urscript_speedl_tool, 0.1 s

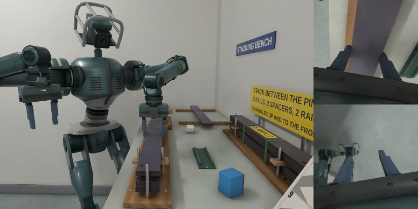R -364 163 642, 1 100 1, -69 1 -72, 56. L -12 248 780, 0 100 1, 100 0 -5, 62. Base. Camera 335, 0 16 99, 100 1 0

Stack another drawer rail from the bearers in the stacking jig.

speedl(in_tool([0.000, 0.000, 0.000, 0.00, 0.00, 0.00]), a=5) # right
rq_move(126) # right
speedl(in_tool([0.000, 0.001, 0.006, 0.00, 0.00, 0.00]), a=5) # left
rq_move(135) # left
set_base([0.000, 0.000, 0.00])
